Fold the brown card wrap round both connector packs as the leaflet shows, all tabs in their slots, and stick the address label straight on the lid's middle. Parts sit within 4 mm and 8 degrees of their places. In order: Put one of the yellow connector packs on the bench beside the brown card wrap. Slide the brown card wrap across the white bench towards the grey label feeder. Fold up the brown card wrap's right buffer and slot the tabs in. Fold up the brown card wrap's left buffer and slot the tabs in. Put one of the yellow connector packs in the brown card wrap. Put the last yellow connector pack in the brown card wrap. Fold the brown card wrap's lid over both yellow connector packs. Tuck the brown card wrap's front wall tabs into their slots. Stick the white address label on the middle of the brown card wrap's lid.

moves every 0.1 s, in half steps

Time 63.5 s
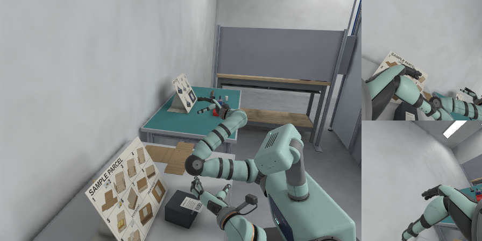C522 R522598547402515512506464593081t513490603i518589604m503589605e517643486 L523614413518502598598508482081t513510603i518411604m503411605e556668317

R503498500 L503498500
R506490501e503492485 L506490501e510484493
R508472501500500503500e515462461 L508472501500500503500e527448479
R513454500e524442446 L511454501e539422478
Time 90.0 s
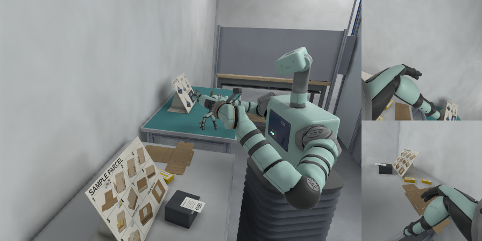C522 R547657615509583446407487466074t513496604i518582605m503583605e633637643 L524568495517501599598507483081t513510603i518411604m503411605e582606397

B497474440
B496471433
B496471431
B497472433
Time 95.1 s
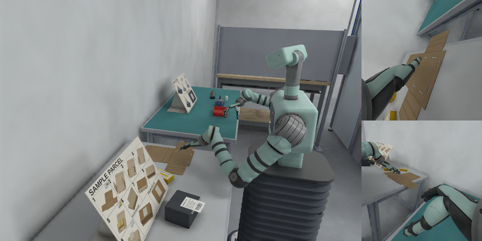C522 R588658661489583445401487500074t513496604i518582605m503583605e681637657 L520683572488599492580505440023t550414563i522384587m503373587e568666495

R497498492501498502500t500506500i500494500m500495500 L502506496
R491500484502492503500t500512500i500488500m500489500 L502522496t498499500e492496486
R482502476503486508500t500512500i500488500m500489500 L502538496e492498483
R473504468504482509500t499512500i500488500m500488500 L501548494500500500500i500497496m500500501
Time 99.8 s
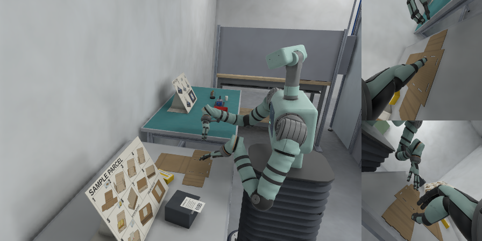C522 R538672604490591459479458412020t513523605i518556605m503555606e615659648 L545683545487599492578505438036t563434577i520391593m504381594e587674470

Lt452576527m500525511
Lt456549513i498512506m500518506
Lt469528500m500512502
Lt487512497m500506501
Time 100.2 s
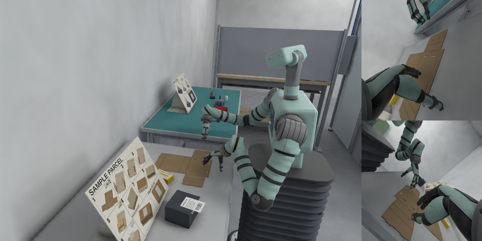C522 R538672604490591459479458412020t513523605i518556605m503555606e615659648 L545683545487599492578505438081t522502606i518408603m504406605e587674470

R502498499t500503500i500498500m500497500 L500498500502498499500t493500499i500508502m500505500
R502502499t500505499m500498499 L495498506506494498500t496491500i500512501m500509500
R500506497t501512497i500493498m501496498 L489498511511490494500t498485501i500512501m500512500
R499512498t500501500i500499500m500499500 L481498517517486492500t499487500i500511500m500512500
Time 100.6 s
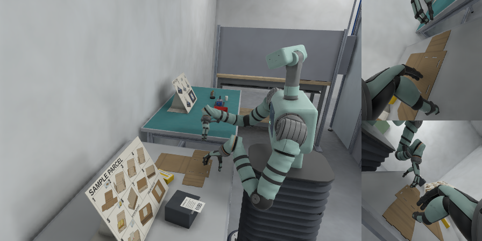C522 R538673604490591459479458412013t513528604i518553605m503553605e615660647 L544684546490599496581506441068t513500605i517421605m504418605e587675472

R499516498t501506498i500496499m500497499 L477500523521482491500t500495500i500504500m500512500
R499516498t499495501i500502501m500501501 L474500525524478489500t500496500i500504500m500505500e495502516
R499516498i500501501 L475500527524478489500i500503500m500505500
R499518498500500500500 L475500527523480490500t500493500m500499500
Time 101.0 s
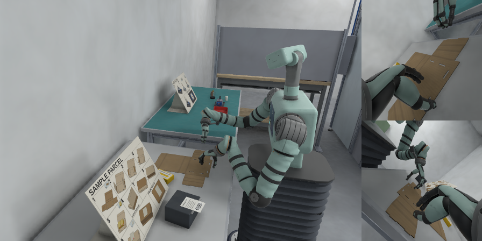C522 R538676604490591459479458412010t513529603i518551605m503552605e615661646 L539684552497600509588507454054t513493605i517427605m504427605e587675476

R499516498t500498501 L475500524523480490500t500499500i500501500m500502500
R499512498 L475500524524478489500t500496500i500502500m500502500
R499506498 L477500523523480490500t500502500i500501500m500502500e491496512
R502502499 L482500519518484494500t500502500e482492499
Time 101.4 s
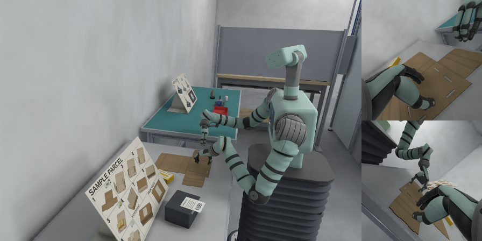C522 R537680604490591459479458412014t513526605i518553606m504553605e615662645 L533685559503596529596506471047t513489605i517429605m504429605e587676480

L487500513514488495500e485494497
hold
hold
hold
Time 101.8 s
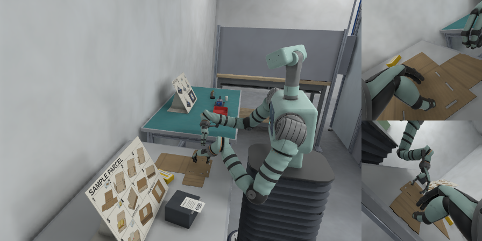C522 R537680604490591459479458412014t513526605i518553606m504553605e615662644 L531685561503594534597505477049t512491605i517429605m504429605e585675480

hold
R500502497 L502508499
R500508497 L502518499501500502500
R500512497 L502520499
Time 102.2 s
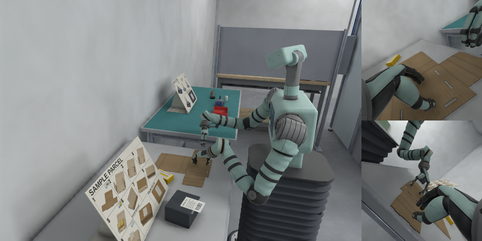C522 R537682604490591459479458412014t513526605i518553606m504553605e615662644 L531687561503594535597505477050t512492605i517429605m504429605e585675479

R500514497 L502518499
R503514498 L502514499
R503514498 L502516499
R499508498
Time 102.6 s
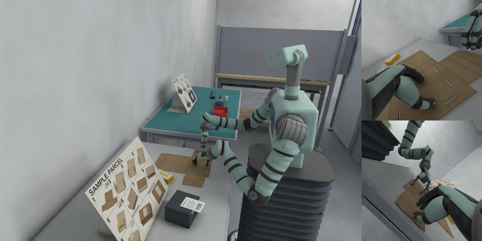C522 R537685604490591459479458412014t513526605i518553606m504553605e615663643 L531689561503594535597505477049t514491604i517429605m504429605e586675478

Lt499501500m499500500
hold
R500498500
Lt498501501
Lm498500501
hold
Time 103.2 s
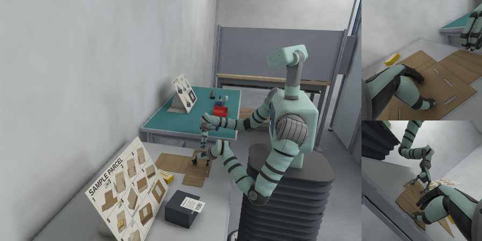C522 R537686604490591459479458412014t513526605i518553606m504553605e615663642 L531689561504594535597505476049t513491605i517429605m504429605e585675478

R498498501
Lt498502500
hold
Lt498502500
Lm499500501
R500502500 L502516499
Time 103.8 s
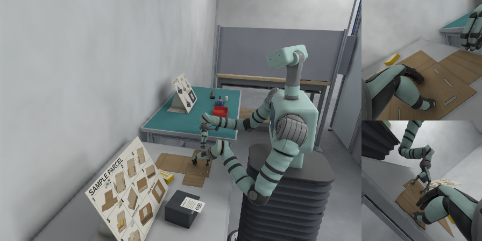C522 R537686604490591459479458412014t513526605i518553606m504553605e615663642 L531689561503594535597505476050t513492605i517429605m503430605e585675478

R500510500
R500514497 L502518499t497502500
R499514496
R497508492
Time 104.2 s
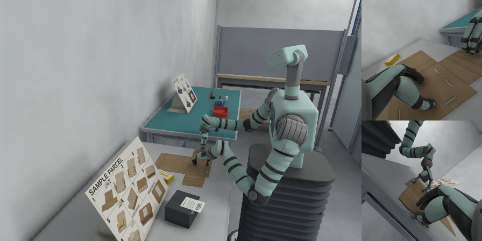C522 R537689604490591459479458412014t513527604i518553606m504553605e615664641 L531689561503594535597506477050t513492604i517429605m504430605e585675478

R496504488
R496502485
R495502484t500498501
R496498485
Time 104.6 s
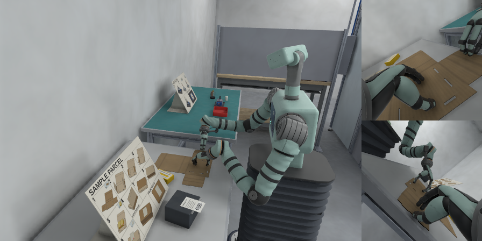C522 R537689602490591459479458412013t513527604i518553606m504553605e614664640 L531689561503594535597506477050t513492604i517429605m504429605e585675478

R497494490t500498500
R497492492 Lt496503500m498500501
R497486492t500502499
R497482492
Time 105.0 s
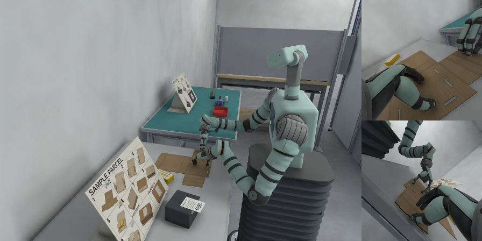C522 R536688601490591459479458412019t513522605i518553606m504553605e614664641 L531689561503594535597506477050t513492604i517429605m503430605e585675478

R498482491t500505499
R497482490t500507499 L502518499m499499501
R495484486t500508499
R495486484t500510498e494504492
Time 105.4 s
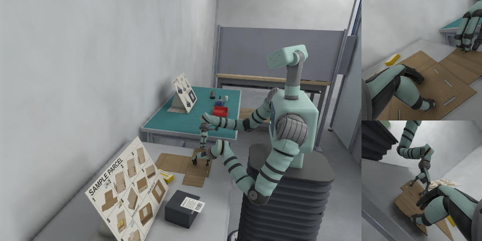C522 R536684599490591459479458412022t513519606i518553606m504553605e613663641 L531689561503594535597506477050t513492604i517429605m503430605e585675478

R495488484t500513498
R495490484t500515497
R495492481t500517497 Lm500499501
R496492485t500514496i500503500m500503500
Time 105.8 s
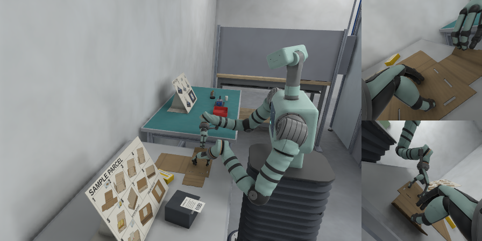C522 R535681597490591460479458412018t512523605i518553606m504553605e612664641 L531689561503594535597506477050t512492604i517429605m503430605e585675478

R498490494
R500490510t500499500
R506492528t500492502 Lm499498501
R510502536502500499500 Lt496503500
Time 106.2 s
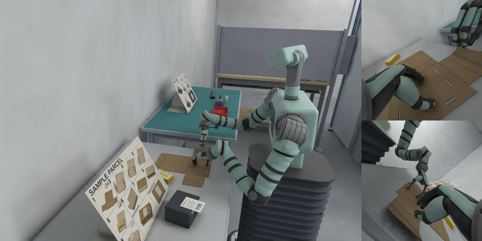C522 R536680599490591459479458412014t512529603i518556606m504556605e613663642 L531689561503594535597506477050t513492604i517429605m504430605e585675478

R510514536504500499500t500494501
R507526525506500498500
R503536510506500498500t500498500
R498534497504500499500
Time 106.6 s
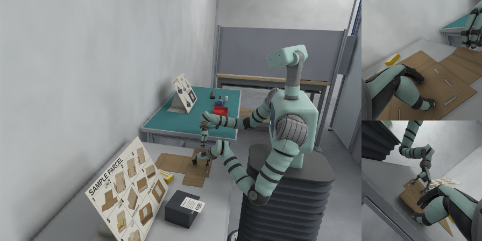C522 R537684605491592462479461410019t512524604i518556606m504556605e615663644 L531689561503594535597506477050t513492604i517429605m504430605e585675478

R495522484 Lt496503500
R493510478502500499500
R493500478 Lt495503500
R494498479
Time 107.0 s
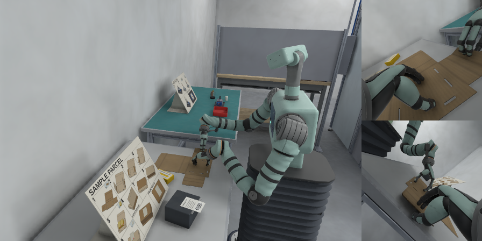C522 R536689601492593463479463410020t512524604i518556606m504556605e613664641 L531689561503594535597506477050t513492604i517429605m504430605e585675478

R495494481 Lm499498501
R497492487503500500500t500504501i500494500m500495500 Lt495504500
R497490492507500500500t500504500
R498490494509500498500t500505500i500493500m500495500e494498499
